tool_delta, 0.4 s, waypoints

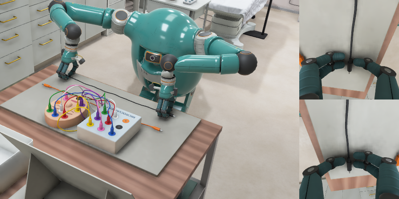R -313 900 1584, -13 99 -3, -47 -9 -88, 17, tips 0 -17 128, 12 17 130, -12 16 131. L 152 901 1326, 6 99 -13, 47 8 88, 17, tips 0 18 127, 12 -17 130, -12 -17 130. Base. Camera 912, 5 53 85, 100 -9 0

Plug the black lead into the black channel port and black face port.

R500501503500500500487t500505501i500492500m500492500 L501499506500500500483t500491497i500508497m500508496 B500500500
